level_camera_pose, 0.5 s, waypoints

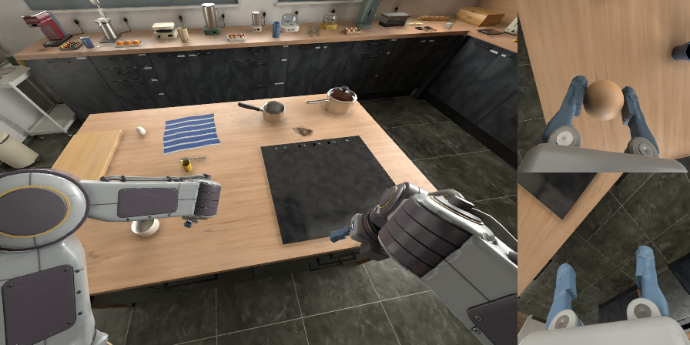R 215 404 102, 0 100 0, 93 0 -36, 72. L -213 527 217, -41 91 9, 20 0 98, 39. Base. Camera 683, 0 80 60, 100 0 0
R554601276500600500593500464072 L447632304459591509520500598039 B500500500

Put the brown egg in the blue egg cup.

L447632304459591509520500598037 B526484444
